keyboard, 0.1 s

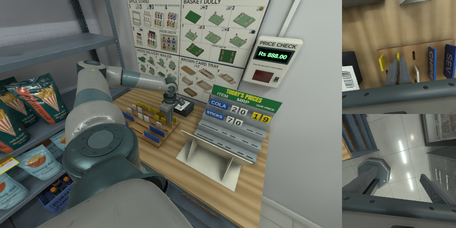R 551 289 -196, 0 100 0, 54 0 -84, 128. L -8 590 603, 0 100 0, -54 0 -84, 5. Base. Head 57 41. Camera 640, 0 65 76, 100 0 0

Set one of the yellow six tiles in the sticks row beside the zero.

L> r10 x5
